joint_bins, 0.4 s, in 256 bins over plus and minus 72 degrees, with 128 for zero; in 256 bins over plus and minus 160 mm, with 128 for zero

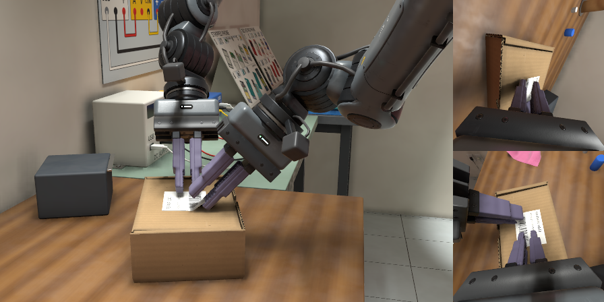R joints 58 14 -108 71 -30 4 -137, 408 75 82, -8 58 -81, 99 14 0, 12. L joints 22 30 -98 96 62 -62 -42, 378 126 85, 69 11 -72, 71 10 70, 14. Torso joints 620. Base. Camera 301 761 312, 7 -96 -26, -100 -7 0

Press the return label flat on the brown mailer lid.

128 128 128 128 128 128 128 33 128 127 125 130 136 127 123 38 128 128 128 128
